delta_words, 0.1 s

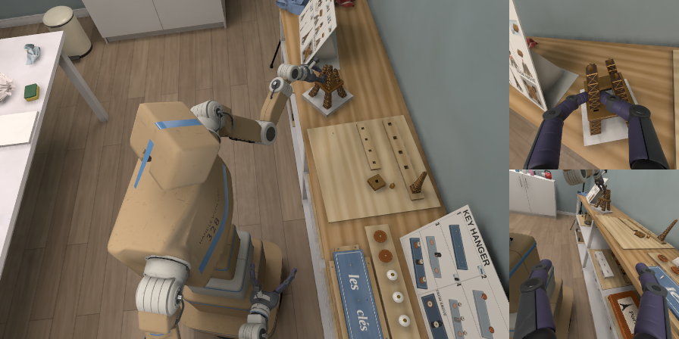R -56 1257 344, 25 33 91, 96 -19 -20, 126, tips 0 -74 146, 0 74 147. L 185 1216 1192, 65 58 49, 50 16 -85, 11, tips 0 14 145, 0 -14 146. Base. Camera 1381, -8 86 51, 100 9 0

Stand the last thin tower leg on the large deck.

L down 10 near 1 tipaway 0 close 11t500477487i500537476 B500500500
